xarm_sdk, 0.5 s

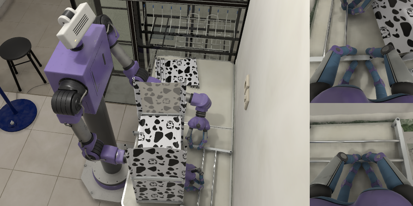R 673 -288 35, 66 0 -75, -54 -70 -47, 14, tips 0 -16 178, 16 -1 178, -1 17 178, -17 2 178. L 622 -48 36, -3 -71 -71, -73 -47 50, 44, tips 0 32 178, 32 0 179, 0 -32 178, -32 0 178. Camera 632 -1008 1743, -15 58 -80, 98 19 -4
right.set_servo_cartesian([673.0, -288.2, 34.6, -147.9, -27.6, -53.6])
right.set_gripper_position(61)
right.move_thumb(0.0, -16.3, 178.5)
right.move_index(16.0, -0.5, 178.1)
right.move_middle(-0.6, 17.4, 178.0)
right.move_ring(-16.7, 1.6, 178.3)
left.set_servo_cartesian([622.1, -48.4, 35.7, 144.5, -29.8, -37.7])
left.set_gripper_position(191)
left.move_thumb(0.0, 31.6, 178.4)
left.move_index(32.0, 0.0, 178.6)
left.move_middle(-0.5, -32.0, 178.4)
left.move_ring(-32.1, 0.1, 178.5)

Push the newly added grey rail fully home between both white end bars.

right.set_servo_cartesian([672.8, -289.7, 34.6, -147.9, -27.6, -53.6])
right.set_gripper_position(1)
right.move_thumb(-1.0, -9.6, 174.7)
right.move_index(10.0, 5.1, 175.2)
right.move_middle(5.0, 11.1, 174.9)
right.move_ring(-9.8, -5.2, 174.4)
left.set_servo_cartesian([621.6, -54.4, 35.8, 144.8, -30.2, -36.3])
left.set_gripper_position(193)
left.move_thumb(0.0, 31.2, 178.4)
left.move_index(32.4, 0.0, 178.8)
left.move_middle(-0.5, -31.9, 178.2)
left.move_ring(-32.0, 0.2, 178.4)
